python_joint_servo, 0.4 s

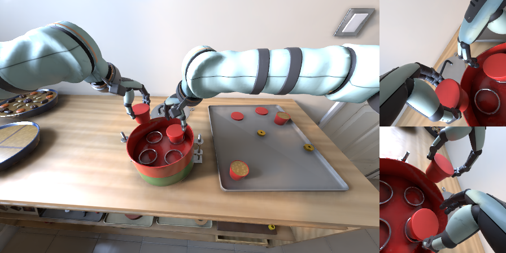R joints 121 42 -82 99 104 -67 62, 521 75 142, 0 0 -100, 70 72 0, 59, tips 13 3 105, 18 74 105, 3 74 105. L joints 103 80 -62 117 109 -88 75, 533 184 178, 0 0 -100, -96 29 0, 53, tips 13 -7 104, 18 -72 105, 4 -72 105. Torso joints 149. Base. Head 4 29. Camera 219 8 413, 72 6 -69, 7 -100 -2
right.servo_j([2.108, 0.733, -1.430, 1.721, 1.811, -1.164, 1.083])
right.gripper.move(0.059)
right.move_thumb(0.013, 0.003, 0.105)
right.move_index(0.018, 0.074, 0.105)
right.move_middle(0.003, 0.074, 0.105)
left.servo_j([1.806, 1.388, -1.088, 2.038, 1.905, -1.543, 1.302])
left.gripper.move(0.053)
left.move_thumb(0.013, -0.007, 0.104)
left.move_index(0.018, -0.072, 0.105)
left.move_middle(0.004, -0.072, 0.105)
torso.move(0.149)
base.move(0.000, 0.000, 0.000)
head.move(0.068, 0.504)

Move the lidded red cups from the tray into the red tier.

right.servo_j([2.168, 0.779, -1.373, 1.607, 1.997, -1.265, 0.955])
right.gripper.move(0.066)
right.move_thumb(0.013, -0.001, 0.105)
right.move_index(0.017, 0.078, 0.105)
right.move_middle(0.003, 0.078, 0.105)
left.servo_j([1.688, 1.372, -1.018, 2.074, 1.915, -1.387, 0.984])
left.gripper.move(0.038)
left.move_thumb(0.014, -0.024, 0.103)
left.move_index(0.017, -0.061, 0.105)
left.move_middle(0.003, -0.066, 0.104)
head.move(0.068, 0.506)
